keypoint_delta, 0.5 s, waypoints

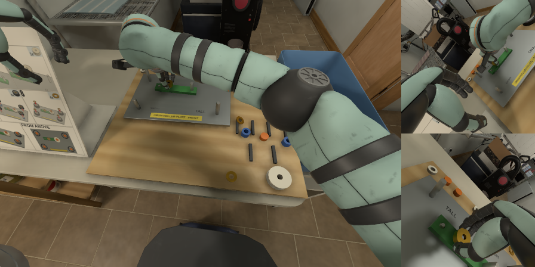R -116 332 397, 0 100 0, 14 0 99, 19, tips 13 22 104, 20 54 106, 3 55 105. L -259 149 227, 0 100 0, -29 0 -96, 42, tips 12 -12 104, 17 -66 105, 3 -67 105. Base. Head 7 42. Camera 392, -3 85 52, 100 3 0

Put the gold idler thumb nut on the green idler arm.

R500500499500500495501500504t500497500i500503500m500503500 L500500499499499497502499505t500500500i500501500 B500500500
